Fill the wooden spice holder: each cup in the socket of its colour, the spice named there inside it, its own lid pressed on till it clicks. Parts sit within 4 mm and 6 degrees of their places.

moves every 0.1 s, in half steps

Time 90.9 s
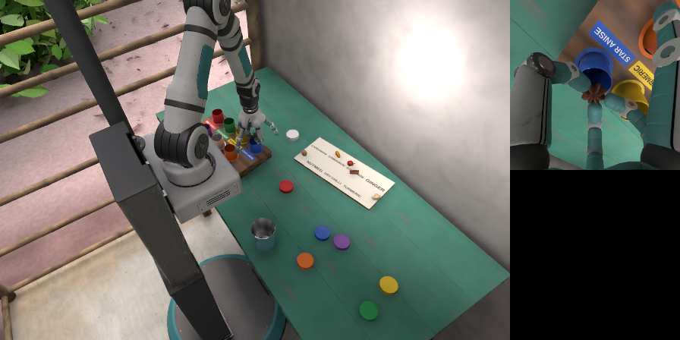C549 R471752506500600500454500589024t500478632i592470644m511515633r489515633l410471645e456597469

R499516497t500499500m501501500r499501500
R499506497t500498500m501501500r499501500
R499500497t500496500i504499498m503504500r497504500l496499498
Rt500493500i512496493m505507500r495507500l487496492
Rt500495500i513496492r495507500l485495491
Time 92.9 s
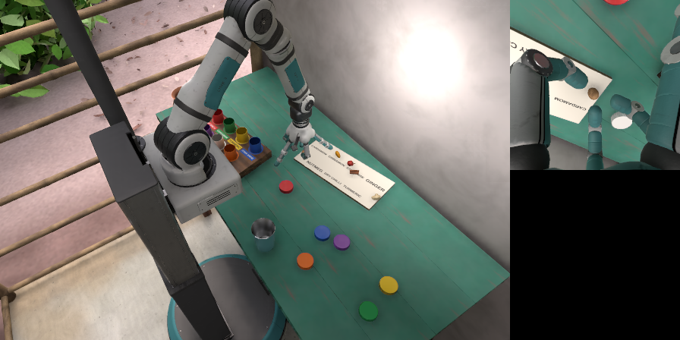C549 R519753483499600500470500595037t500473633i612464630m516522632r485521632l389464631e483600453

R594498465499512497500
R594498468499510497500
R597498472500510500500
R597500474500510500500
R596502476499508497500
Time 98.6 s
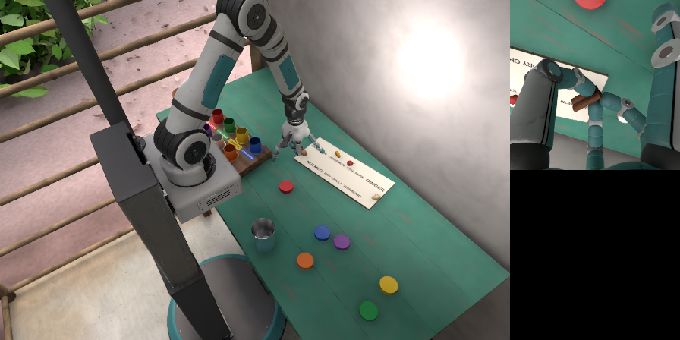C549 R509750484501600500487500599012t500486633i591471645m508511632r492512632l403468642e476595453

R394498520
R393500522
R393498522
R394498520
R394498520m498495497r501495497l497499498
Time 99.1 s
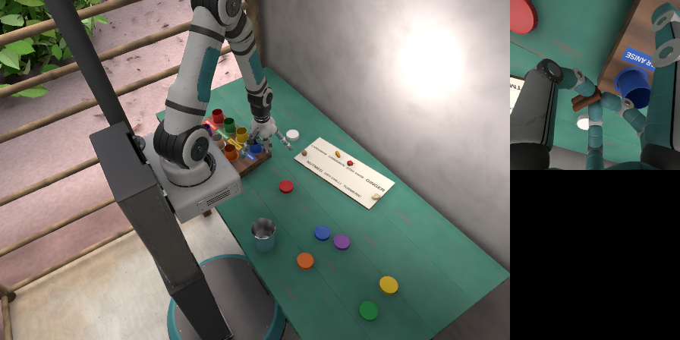C549 R480750491501600500487500599012t500486633i591471645m508511632r492512632l403468642e461591460

R393500522
R395500523
R399498521
R407498519
R430498512
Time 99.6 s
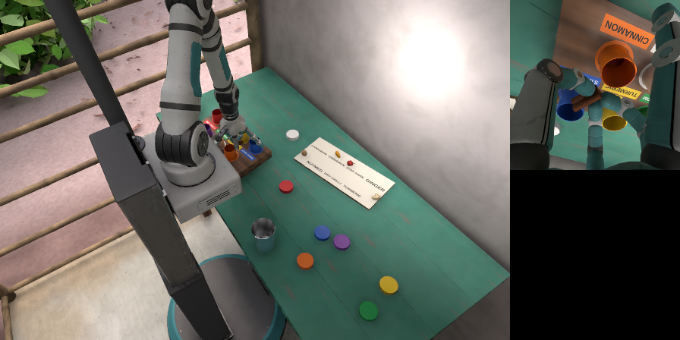C549 R451750497501600500487500599012t500486633i591471645m508511632r492512632l401468641e444590466

R455498507
R479498503
hold
hold
hold
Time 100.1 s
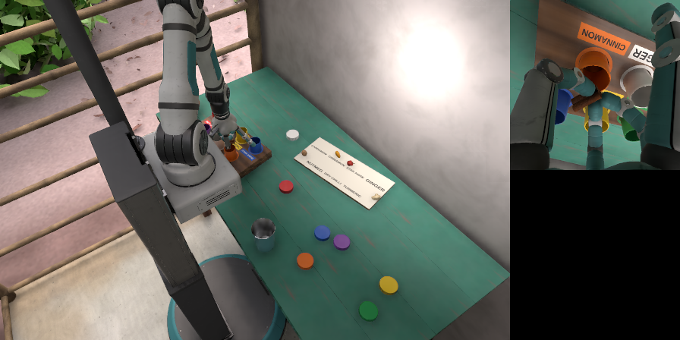C549 R445750498500600500487500599012t500486633i591471645m508511632r492512632l401468641e440590466

hold
Rt500506495m499495497r500495498
R498506499t500503498m499498499r500498499
R500520500t500500501m499500500r501500500l499500500
R500526500t500499500m500501500r500501500
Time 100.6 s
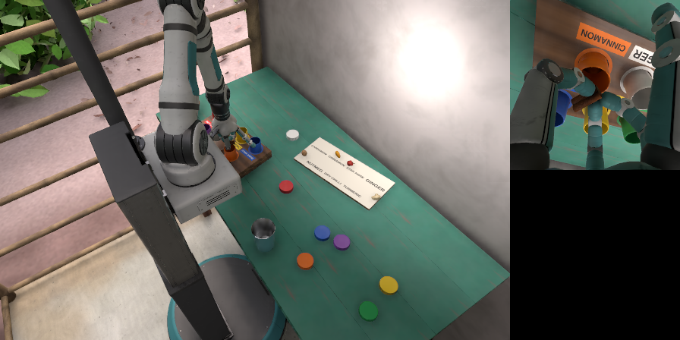C549 R445751498500600500487500599012t500486633i591471645m508511633r492512633l401468641e441592468

R500520500500500500500t500499500
R499512497t500499499m501501499r499501499
R499504497t500498500m501501500r499502500l501500501
Rt500495500i501500499m503504500r497504500l500500501
Rt500493500i511496493m505506500r495506500l493498495
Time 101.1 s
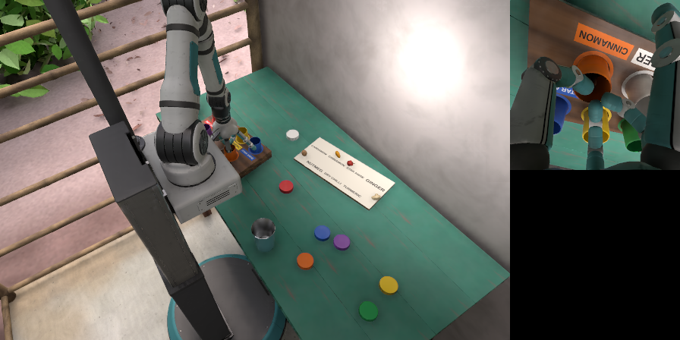C549 R445756498500600500487500599018t500483633i591471645m509514633r491514632l401468641e441595471

Ri516495490
Ri515495490l489496491
Ri512496491
Rl494498494
Ri505498496
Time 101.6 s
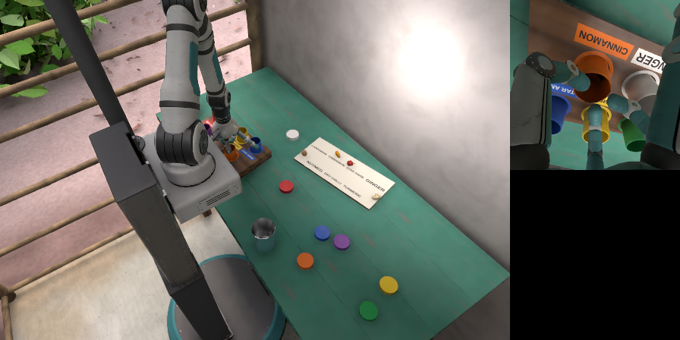C549 R445755498500600500487500599030t500477633i609465632m513518632r487519632l390464632e441595471

Rl497499497
R502498497l498499498
Ri502499498
Rl496499496
Ri502500498
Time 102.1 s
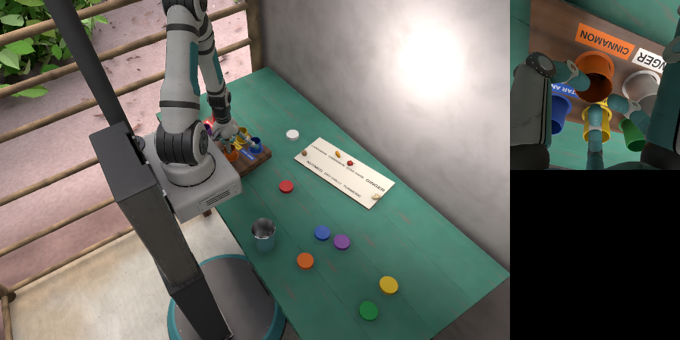C549 R446755498500600500487500599030t500477633i612463630m514519632r487519632l391464632e441595471

R502496497t500498500m501502500r499501500
R514488490t500494500m503504500r497504500
R532480483t500494500m504505500r496505500
R563480472
R588486459t500498500
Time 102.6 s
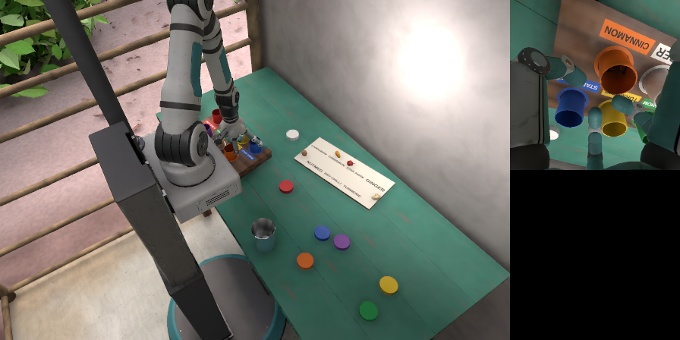C549 R456752494500600500487500599042t500471633i613464629m517523632r483524632l390464632e446592467

R598492454
R598496454
R598498454
R600498455
R601498453
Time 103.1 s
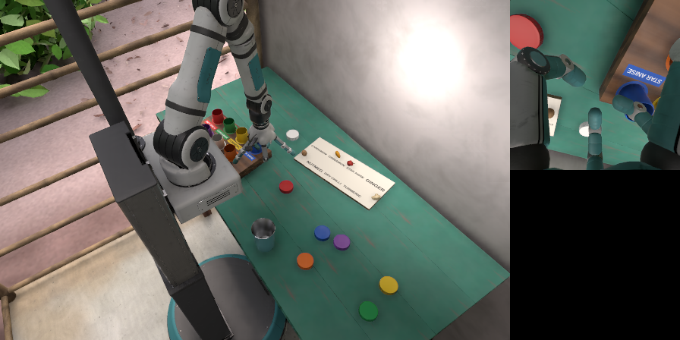C549 R484751482499600500487500599044t500470633i613464629m518524632r483524632l390464632e464591458

R601498453
R601498453
R599500452
R600500455
R600498455
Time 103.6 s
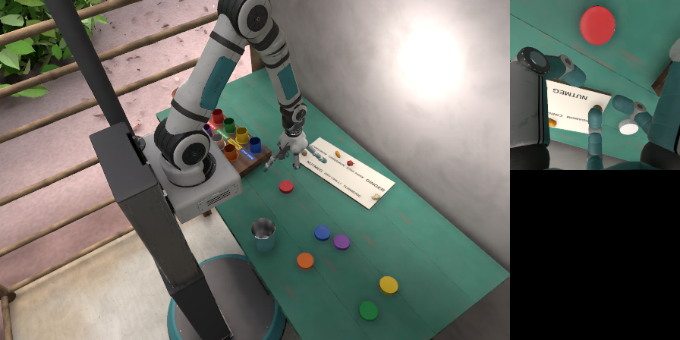C549 R512751470499600500487500599044t500470633i613464629m518524632r483524632l390464632e479594448

R600498455
R598498454
R598498454
R599498452
R601498453
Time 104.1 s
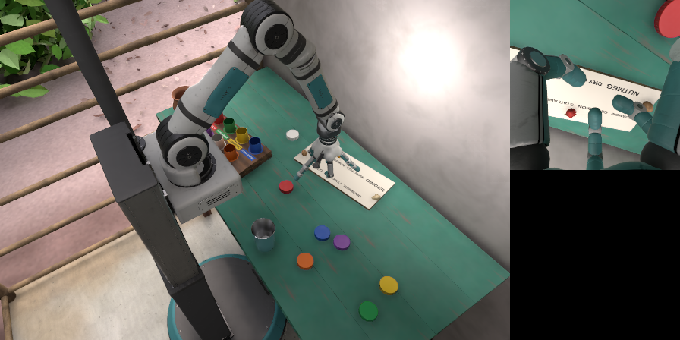C549 R540751458500600500487500599044t500470633i613464629m518524632r483524632l390464632e491600438

R600498455
R597498455
R598500454
R598502454
R597506455
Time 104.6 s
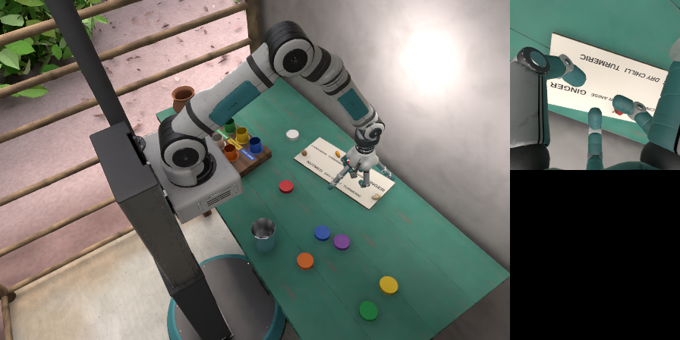C549 R568752445500600500487500599044t500470633i613464629m518524632r483524632l390464632e503610430

R591518458
R578528464
R550532477
R524530489
R505518496
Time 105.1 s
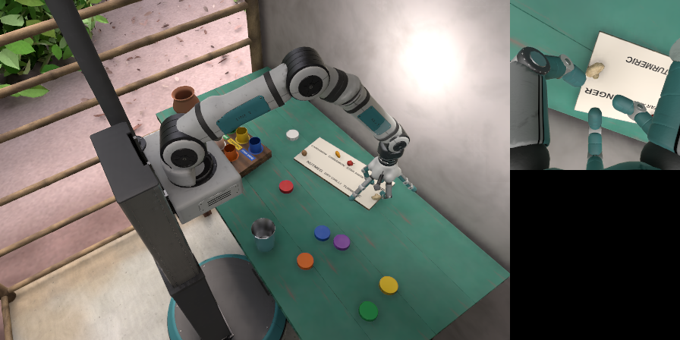C549 R583760439500600500487500599044t500470633i613464629m518524632r483524632l390464632e512624426

hold
hold
hold
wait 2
R497498501
R496498502
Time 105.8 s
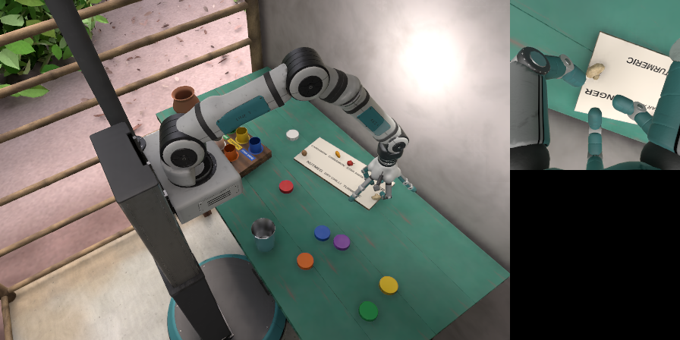C549 R583760439500600500487500599044t500470633i613464629m518524632r483524632l390464632e512624426

hold
hold
hold
R498512499m500501500
R497528501
R497540501
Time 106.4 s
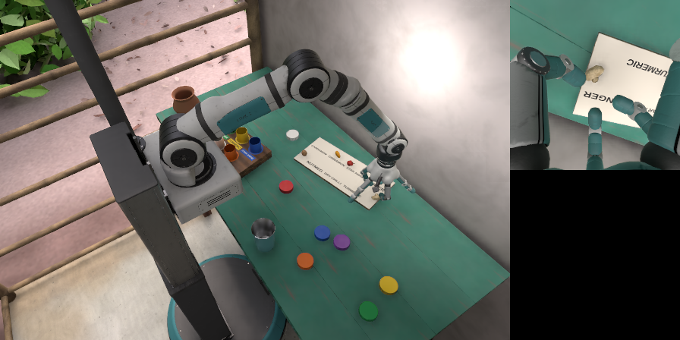C549 R582762439500600500487500599044t500470633i613464629m518524632r483524632l390464632e513627426

R499546502
R497542501
R498534499t500503500m499499500r501499500l497499497
R498524499t500506500m497496500r503496500
R498516499
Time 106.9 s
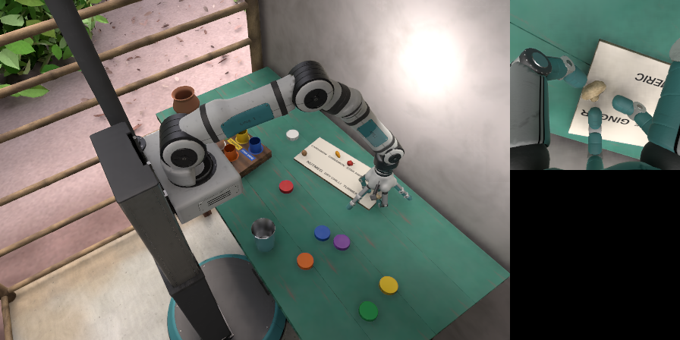C549 R582774440500600500487500599040t500473633i613464629m517524633r484523632l390464632e515635427

Rt500505500m497496500r503496500
Rt500504500m497496500r503496500
R498498499t500504500m497496500r503496500
Rt500504500m497496500r503496500
Rt500504500m497496500r503496500
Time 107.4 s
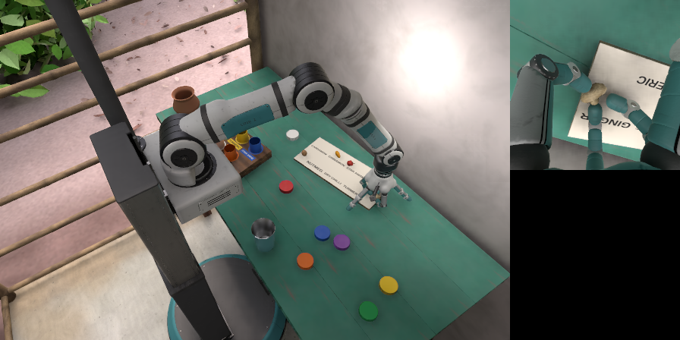C549 R582775440500600500487500599025t500480633i613464629m512517633r488517632l390464632e516636427

Rt500504500m497496500r503496500
Rt500499500m497496500r499500500
Rm497496500r499500500
Rt500499499m497495499
Rm497495500
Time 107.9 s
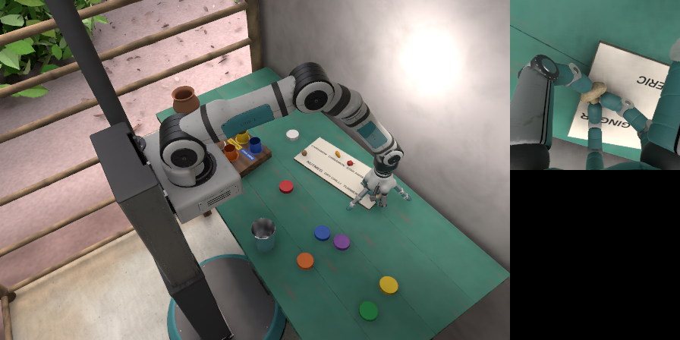C549 R582775440500600500487500599019t500481633i613464629m508511633r488516633l390464631e516636427

Rm497496500
Rm497496500
Rt500502499i499500501m499499499r502498499l498499498
Rt500504498i494501505m499499497r502497498l501500501
Rl504501503
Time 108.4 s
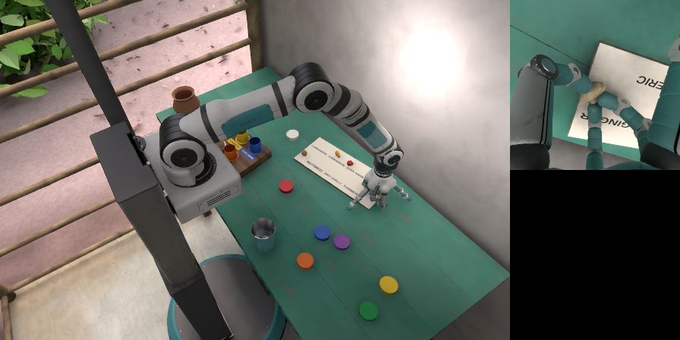C549 R582775440500600500487500599016t500481632i612464630m506509633r489515633l390464632e516636427

Ri494502505m499498497r502498498l505502505
Ri494502505m499497497l506502505
Ri494502505l506502505
Ri494502504l506502504
Ri494502504l503501502
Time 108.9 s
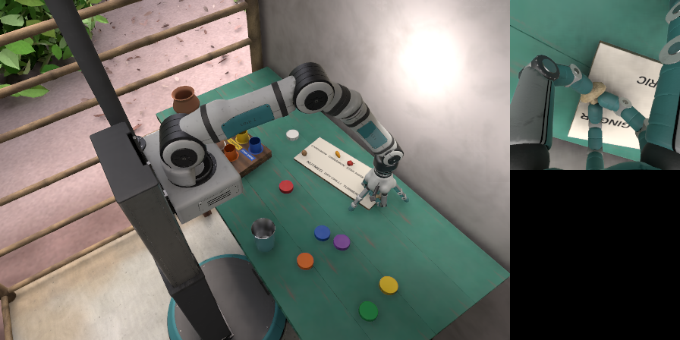C549 R582775440500600500487500599016t500482632i603466637m507509632r490515632l397467638e516636427

Ri494502504l501500501
R498494499i493502504l503501502
R497478501
R494456501i496502502r501497499l501501501
R484430506i496502502l501500501
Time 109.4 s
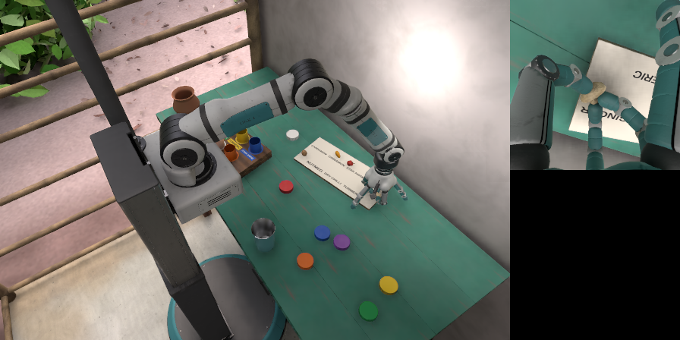C549 R582770440500600500487500599016t500482632i593469643m507509632r490515632l402468641e514632427

R471414512
R452416524t500503498l498499499
R432430532t500504497m498496497r501497498
R418452540i499500501l498500499
R410472544m497495496r502496497
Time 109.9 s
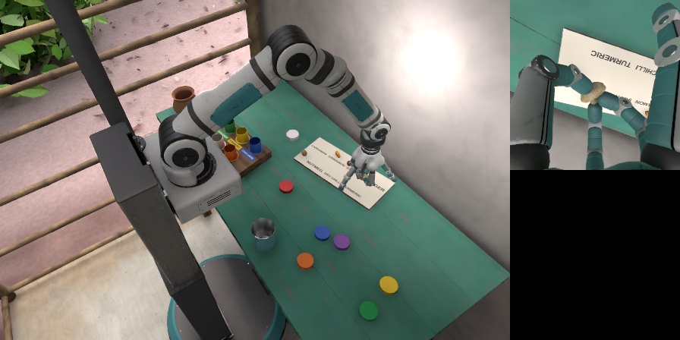C549 R567751447501600500487500599016t500482632i591471644m507509632r489515632l401468641e503610430

R406488547i499500501
R404496546t500504498m498496497r501497498
R404500546t500503498m499497498r501498499
R404498546i501500499
R404498546
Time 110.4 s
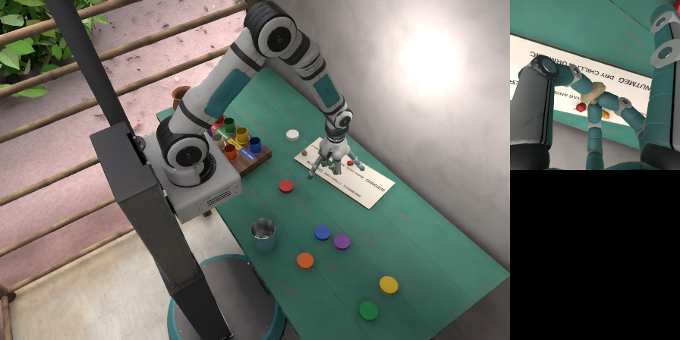C549 R544750459501600500487500599016t500482632i590471645m507509632r489514632l400468640e492600438

R404498546
R406500547
R406500547i499500500m498496497
R405498544
R405498544
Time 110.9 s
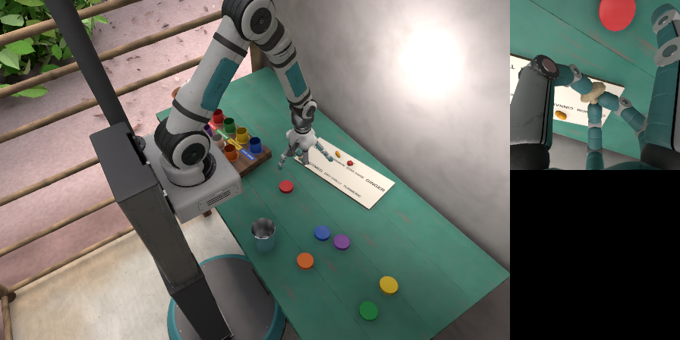C549 R515750473501600500487500599016t500482632i590471645m507509632r489514632l400468640e480595448

R404498546t500504498
R404498546r501497498
R405498544t500505497m498495496r502497498
R405500544
R405498544
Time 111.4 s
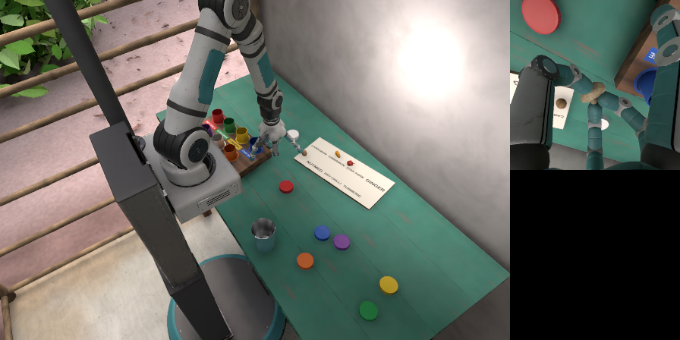C549 R488750486501600499487501599016t500482632i589471645m507509632r489514632l400468640e466592457

R407498545
R407498545
R405500544
R404498546
R406498547
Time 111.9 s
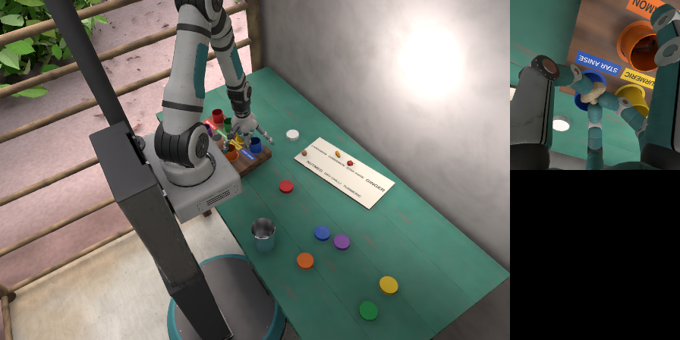C549 R465750498501600500487501599016t500482632i590471645m507509632r490514632l400468640e450592465

R406498547
R407498545
R411498543
R420498539
R440500528
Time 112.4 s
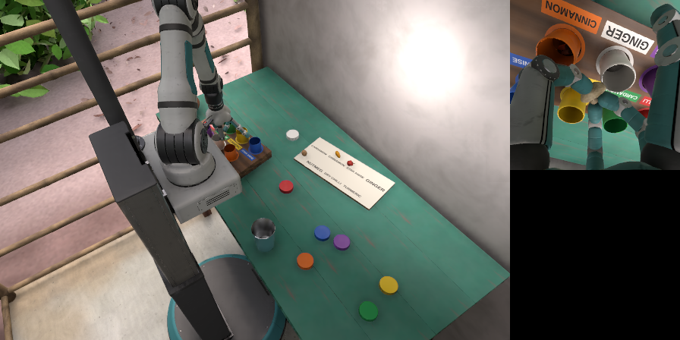C549 R437750512501600500487500599016t500482632i590471645m507509632r490514632l400468640e435594471

R460500517
R480498509t500504498i499500501r500497499
Rt500503498i500500501m498496497r500498499
Ri501500500
hold
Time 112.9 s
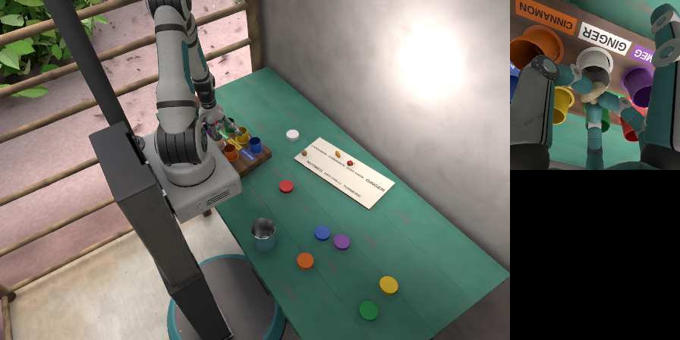C549 R431750514500600500487500599016t500482632i590471645m507509632r489514632l400468640e432594472

hold
hold
R502498497
hold
R502498497
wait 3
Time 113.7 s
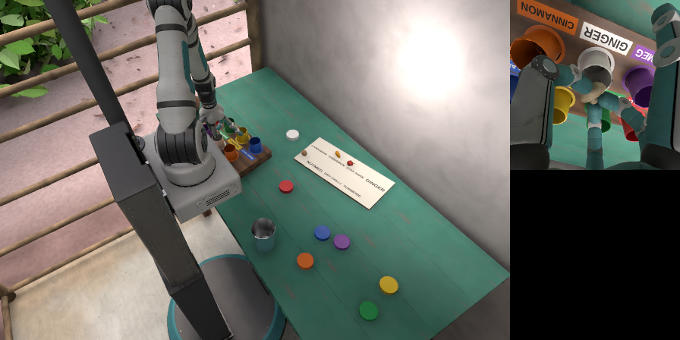C549 R432750514500600500487500599016t500482632i590471645m507509632r489514632l400468640e432594472

R498512499t500502499m499498499r500499500
R498526499t500499500m500499500r500499500
R500526500m500501500r500501500
R500516500t500499500m501501500r499501500
R499508497t500499500m501502500
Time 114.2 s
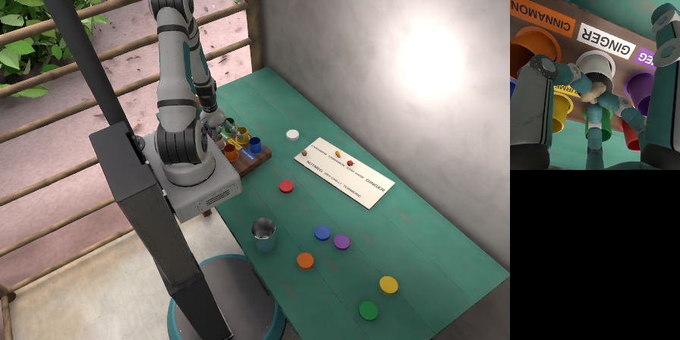C549 R432755515500600500487500599018t500480632i590471645m507509633r489515633l400468640e432598475

Rm501502500r499501500
Rt500495500i501500499m503504500r497504500l499500499
Rt500493500i512496493m507509500r496506500l493498495
Rt500495500i515495491m507509500l493497494
Rt500498500i515495490m505507500r499502500l492497493
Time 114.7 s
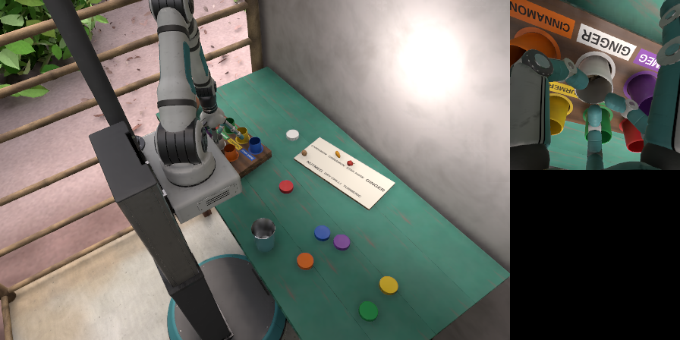C549 R432756514500600500487500599033t500474633i600468639m513517632r485521633l396466637e432598476

R504496498t500501500i511496491m502503500l493497493
R518488495500502500500t500499500i508497493m501502500l494498495
R536480488500504500500t500499500
R567480481500506500500r500501500l498499498
R593486474500506500500
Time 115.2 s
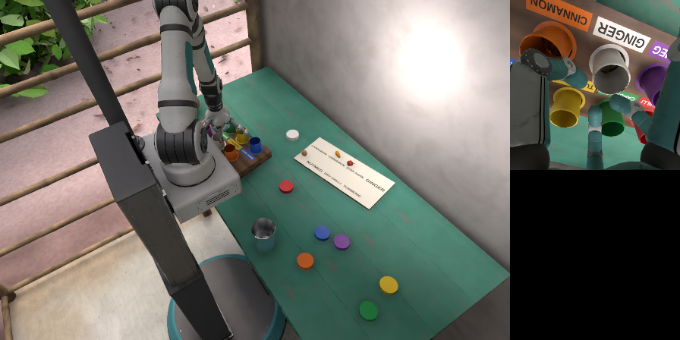C549 R440752513500600500490500599037t500473633i612464630m515521632r485521633l387463629e437596473

R607492471500508500500i501500499
R608496469500508500500l497499497
R607498471500508500500
R607498471499508497500
R608498469499510497500
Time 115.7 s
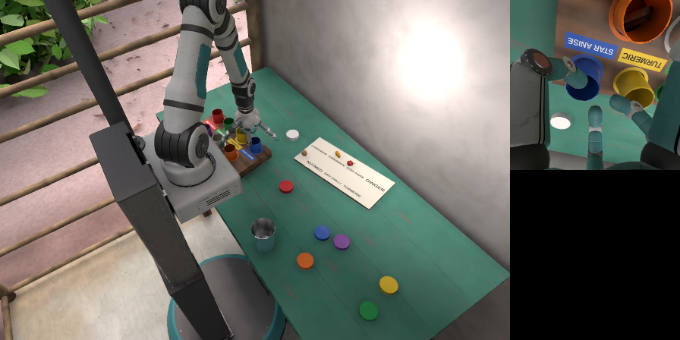C549 R470751505499600500497500600037t500473633i613464629m515521632r485522633l389463630e455595468

R605498470498510499500
R605498470500510500500
R607498471501510498500
R607498471499512497500
R607498471499512497500
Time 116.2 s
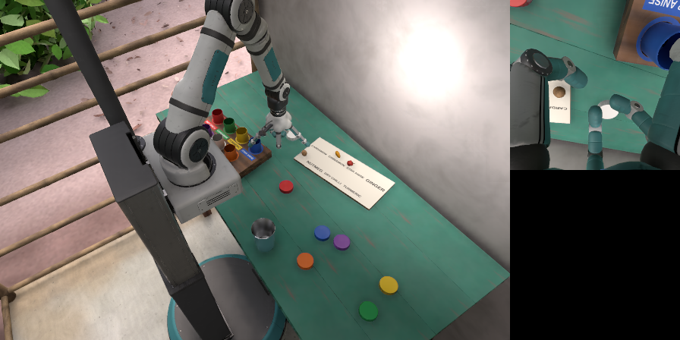C549 R500751498499600500508500600037t500473633i613464629m515521632r485522633l388463630e471598461

R607498471499510497500
R605498470500510500500
R605498470500510500500
R607498471499510497500
R607498471499510497500
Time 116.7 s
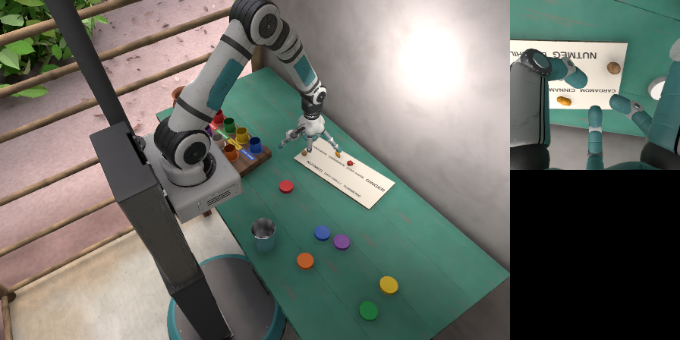C549 R530751490500600500517500598037t500473633i613464629m515521632r485522633l388463630e485604455

R605498470500510500500
R605502470500510500500
R604506471499508497500
R598518473499506497500
R584528476501506498500
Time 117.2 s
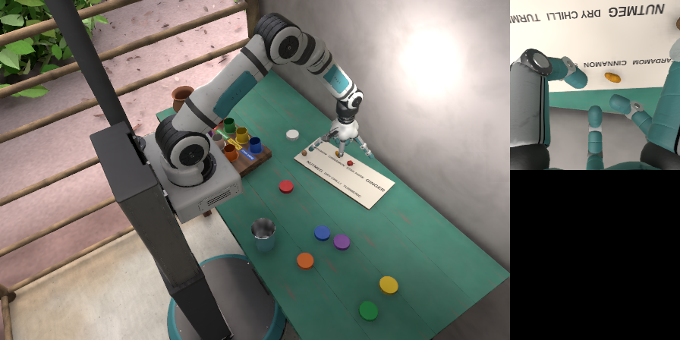C549 R556753484500600500525501597037t500473633i613464629m515521632r485522633l388463630e499616449

R556532483501506498500
R526530493501504498500
R507518497
hold
hold
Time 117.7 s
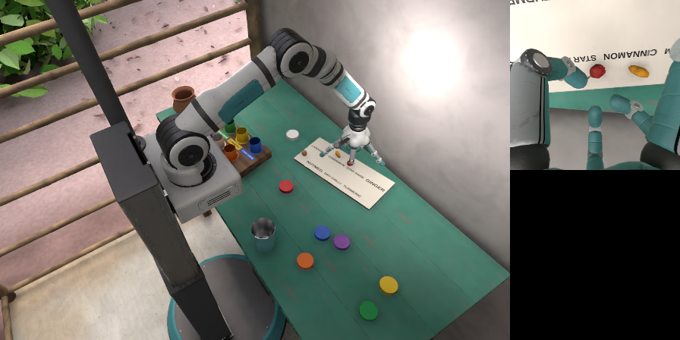C549 R567760481500600500528500596037t500473633i613464629m515521632r485522633l388463630e504624448

hold
R499498497500502500500
hold
R498506499
R496518502
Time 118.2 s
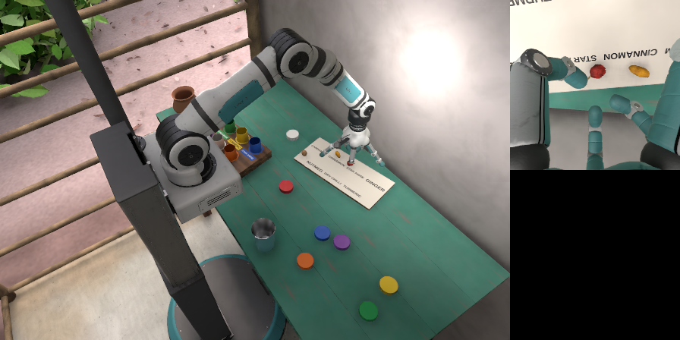C549 R567761481500600500529500596037t500473633i613464629m515521632r485522633l388463630e504624449

R496534502
R497544501
R497544501
R498538499
R499530497t500504500m498497500r502497500l499500499
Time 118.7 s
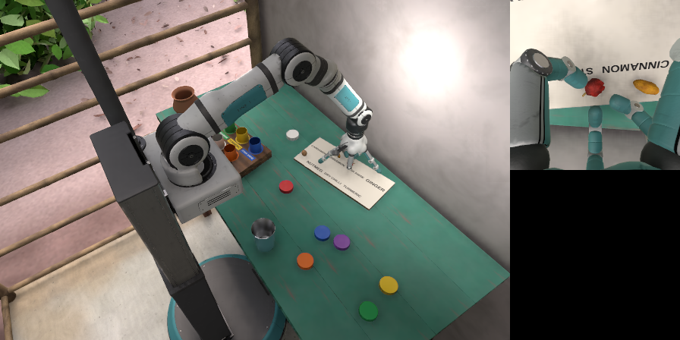C549 R566772482500600500529500596037t500473633i613464629m515521632r485522633l388463630e506632450

R499520497t500505500m497496500r503495500
R497510498t500505500m497496500
Rt500504500m497496500r503495500
R499500497t500504500m497496500r503495500
Rt500504500m497496500r503495499
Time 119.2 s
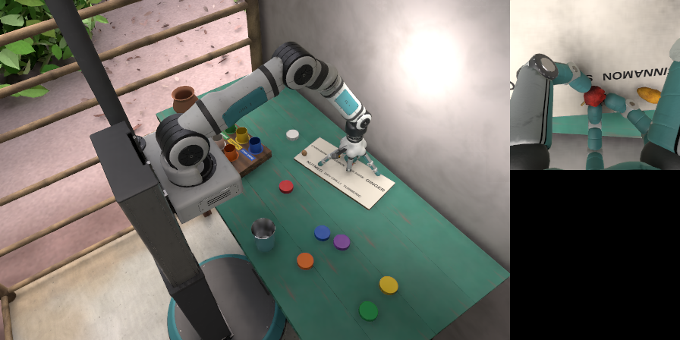C549 R566775482500600500529500596025t500479633i613464629m512516633r488516633l389464631e507635451

Rt500504500m497496500r504495499
Rm497496500r504496500
Rt500501499m499499499r501499499
Rt500503497i497501503m498498497r501498497l500500499
Rt500505495i494502505m497496495r502497495l503501503
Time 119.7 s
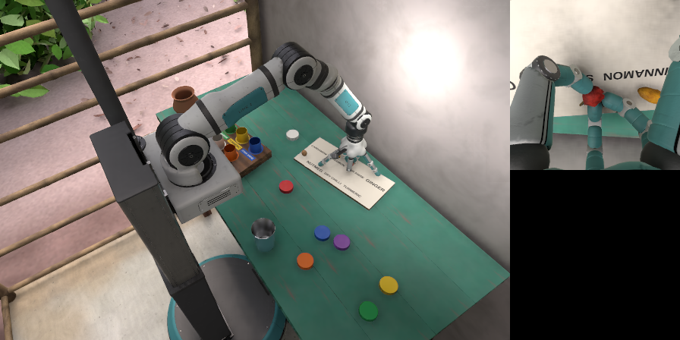C549 R566775482500600500529500596017t500482632i611464630m509513633r491512633l391464633e507635451

Rt500505496i494502505l506502505
Rt500505497i494502505m498496497r503496497l506502505
R498486499i494502505m498496498l505502504
R496468500500498500500i494502504r503497498l505502503
R489444502i494502504
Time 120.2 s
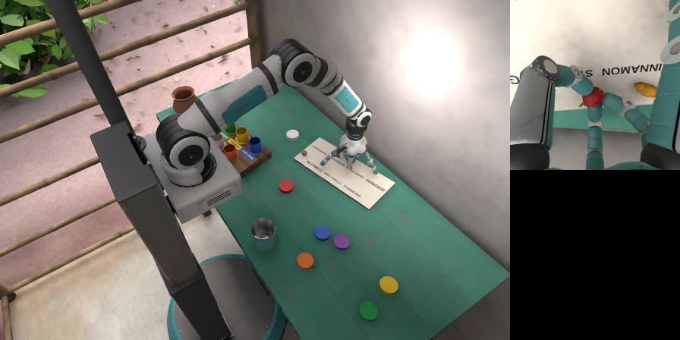C549 R566772482500600500529500596016t500483632i603467637m509513632r491512632l399467639e506632451

R480420509500498500500i494502504l503501502
R465412518i493502504r502496498l506502504
R444420528500498500500i493502504l507502504
R426440538i493502504m497496497l504501502
R415464543500496500500i494502503l502501501
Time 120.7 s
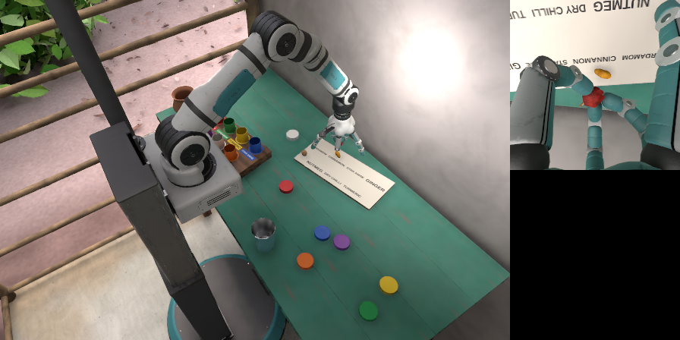C549 R552751490501600500527500596016t500483632i592470644m509513632r491512632l406470643e496613452

R410482547l503501501
R408492548499496502500
R408498548
R408498548502498501500l502501501
R406498547502496501500
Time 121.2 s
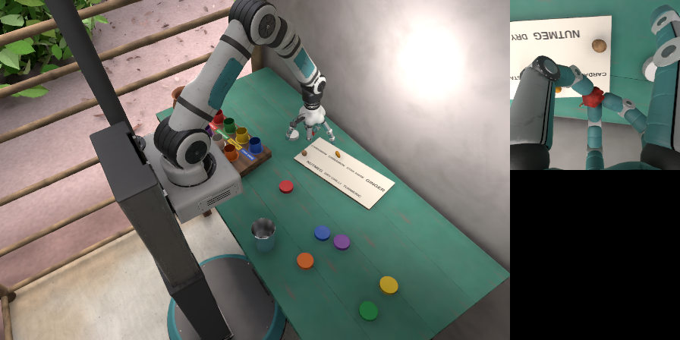C549 R526750504501600500524500597016t500483632i589471645m509513632r491512632l410471645e483606460

R406498547
R408500548500496500500
R409498546502496501500
R409498546501496503500
R408498548501496503500
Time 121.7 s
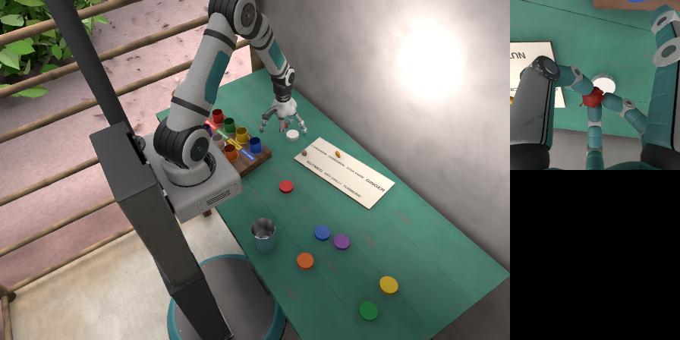C549 R500750518500600499520501598016t500483632i589471645m509513632r491512632l411471645e470603468

R406498547500496500500
R406498547500496500500
R408498548502496501500
R408498548
R409498546502496501500
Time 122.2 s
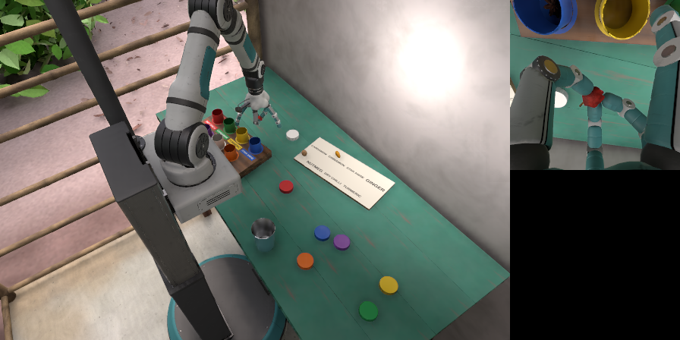C549 R477750530501600500517500598016t500483632i589471645m509513632r491512632l411471645e456603475

R409498546
R408498548
R408498548500496500500
R408498548
R408498548501498503500
